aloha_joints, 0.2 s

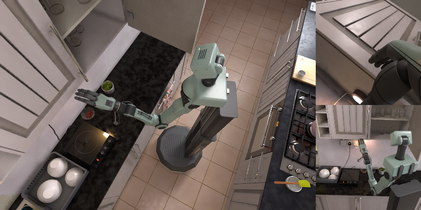R joints -14 19 132 -24 -33 -1, 687 91 651, 98 -17 -11, 15 20 97, 115, tips 19 -13 147, 27 125 149, 5 127 150, -17 126 146. Torso joints 830. Camera 224 496 1577, 5 -42 -91, -99 -12 0
[-0.237, 0.338, 2.296, -0.422, -0.574, -0.022, 1.00, 0.019, -0.013, 0.147, 0.027, 0.125, 0.149, 0.005, 0.127, 0.150, -0.017, 0.126, 0.146, 0.830]

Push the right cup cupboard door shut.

[-0.152, 0.232, 2.368, -0.181, -0.529, -0.147, 1.00, 0.019, -0.013, 0.148, 0.027, 0.125, 0.149, 0.005, 0.126, 0.150, -0.017, 0.126, 0.146, 0.831]
